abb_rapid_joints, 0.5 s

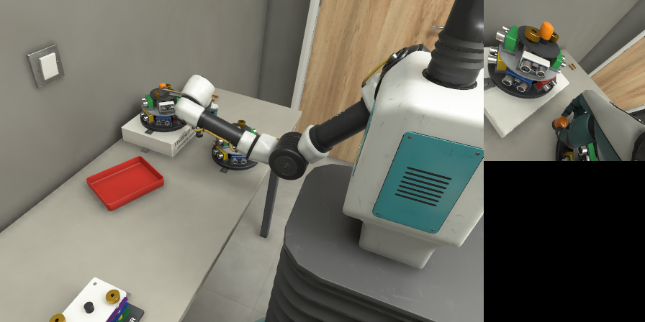R joints 33 1 72 -34 -91 68, 556 -340 87, 0 0 -100, 30 -95 0, 7, tips 15 33 124, 15 65 125, 6 43 67, -10 40 59, -21 40 54. Torso joints 378. Base. Camera 107 518 737, 25 -74 -63, -92 -38 7
MoveAbsJ [33.1,1.4,72.1,-33.9,-90.7,67.6], vmax, fine, tool0;
g_MoveTo 6.7;
Set_thumb [15.3,32.7,124.2];
Set_index [15.4,65.2,125.1];
Set_middle [6.4,43.5,67.1];
Set_ring [-9.8,40.2,59.4];
Set_little [-21.3,39.8,54.0];
Set_torso [377.8];
Set_base [0.0,0.0,0.0];

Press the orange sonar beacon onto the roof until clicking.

MoveAbsJ [18.4,15.4,110.4,-7.8,-98.5,35.9], vmax, fine, tool0;
g_MoveTo 0.0;
Set_thumb [16.3,43.0,121.1];
Set_index [16.8,54.6,122.3];
Set_middle [6.4,44.5,63.3];
Set_ring [-9.7,41.9,56.0];
Set_little [-21.5,41.5,50.9];
Set_base [0.0,-0.1,0.0];
